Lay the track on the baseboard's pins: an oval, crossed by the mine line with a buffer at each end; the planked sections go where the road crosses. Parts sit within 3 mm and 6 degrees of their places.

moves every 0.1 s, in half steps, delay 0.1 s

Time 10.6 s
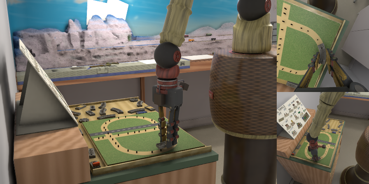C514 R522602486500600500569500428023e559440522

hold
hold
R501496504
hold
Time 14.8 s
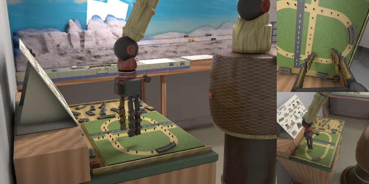C514 R485598508499600499555499416063e541444539

R402496556500512502500
R403498556500512502500
R403496556499514504500
R405496557501514504500
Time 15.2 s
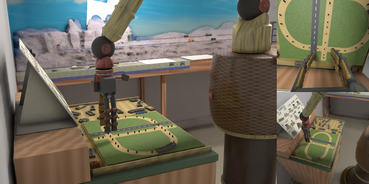C514 R464599519499600499546499411063e532451546

R405498557502514502500
R408502555500514502500
R420516548499512504500
R438528538499508504500
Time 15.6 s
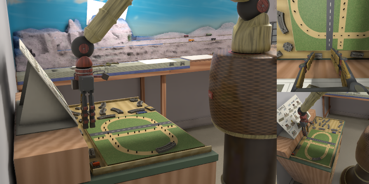C514 R446600529498600499538499408063e525459552

R467530521502506502500
R488524508
R500512502
hold
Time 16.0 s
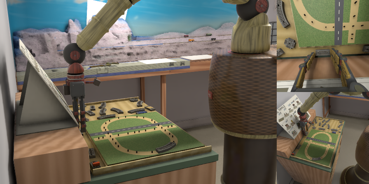C514 R439606533498600500535500406063e520469554

hold
hold
hold
hold
hold
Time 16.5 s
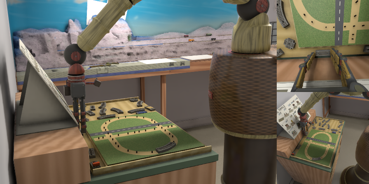C514 R439606533497600499535501406062e520469554

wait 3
R504498501
R504502501
R502506502
R502508502
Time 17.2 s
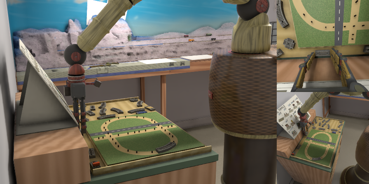C514 R440607532497600500535501406063e520470554

R502508502498500502488
R503506503
R503502503
R502498502500500500500
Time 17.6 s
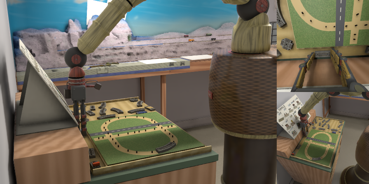C514 R439609533497600499535500406063e520471555

hold
hold
hold
hold
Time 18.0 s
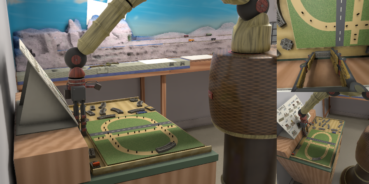C514 R439609533497600499535500406058e520471554

hold
R503486503500500500490
R504474501500498500500
R508462500500490500500
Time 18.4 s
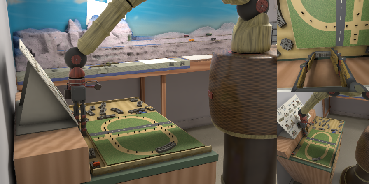C514 R439608533497600499535500406058e520469555

R515460497500482500500
R526464495500472500500
R532470493500466500500
R539478492500462500500
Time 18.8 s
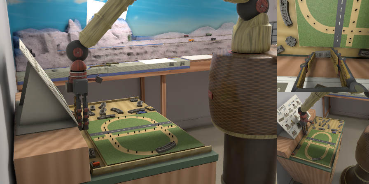C514 R443601532497600498549500413058e523461554

R541484493500462498500
R539486490500462498500
R539490490500462500500
R541494493500462500500
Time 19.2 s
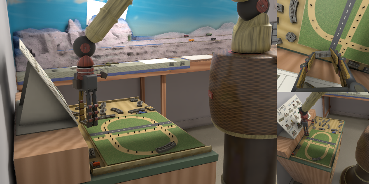C514 R451599529498600498571500430058e527455553

R541496493498464500500
R541496491498464498500
R541498491500464498500
R539494490500462500500
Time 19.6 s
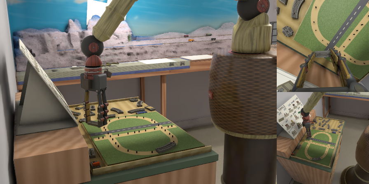C514 R459599527499600497588500452058e530452552

R541496491500462500500
R541496493500462500500
R539496492500462500500
R539496490498462500500
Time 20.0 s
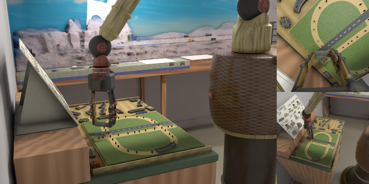C514 R467598525499600497597500478058e533448550

R541498491498464498500
R541498491500464498500
R539500490500464500500
R541502491500462500500
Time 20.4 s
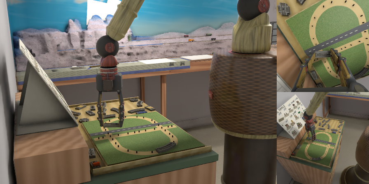C514 R475599522501600497600499505058e536446548

R539504492500462500500
R534504493500468500500
R528508494498474500500
R517510496498482500500
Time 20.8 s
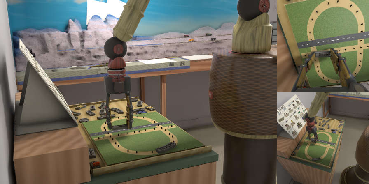C514 R482600520501600497596500529058e538445546

R510512500500490500500
hold
hold
R502496502
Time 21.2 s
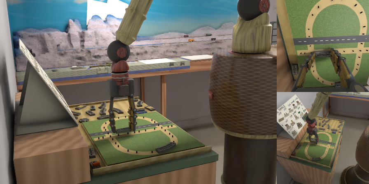C514 R484603520502600497593500536058e538446546

hold
hold
R502498502
R502500502
R502504502
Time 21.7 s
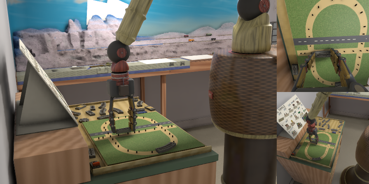C514 R484603520502600497593500536058e538446546

R502508502
R503510503
R503508503
R502504502
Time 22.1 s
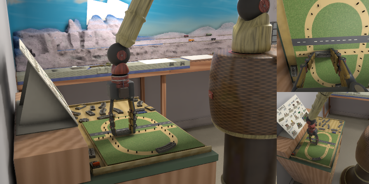C514 R484606520502600497593499536058e537448545

hold
R502498500
hold
hold
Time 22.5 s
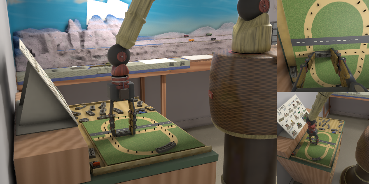C514 R484606520502600497593500536058e537449545

R502496502498500500510
R502496502498500500507
hold
hold
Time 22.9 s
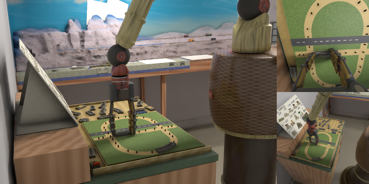C514 R484606520502600496593500536060e536449546

hold
hold
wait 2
R502486502
R499476504
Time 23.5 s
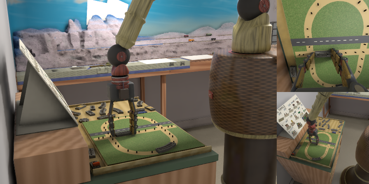C514 R484606520502600496593499536065e537448546

R486464517500498500500
R472464535502496500489
R451470557502494500500
R437482570502492500500
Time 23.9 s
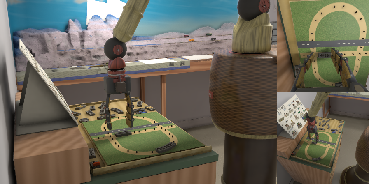C514 R479600524501600497593500537065e537445548

R431492579502492500500
R429496579502494502500
R432496577502494502500
R432494577502492502500
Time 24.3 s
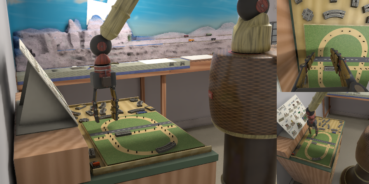C514 R462599542502600498590499543054e529450560

R432494577502492502500
R429496579502494502500
R430502577503494503500
R434508575503492503500
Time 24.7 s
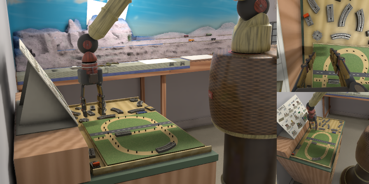C514 R447599558501600499588499548054e523457569

R445518564
R459526548502496502500
R480528526
R493520511
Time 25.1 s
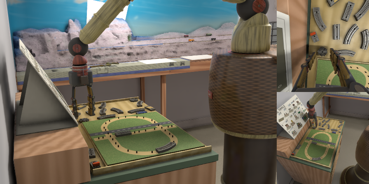C514 R438605568501600500586499551054e518466574

R502510502
hold
hold
hold
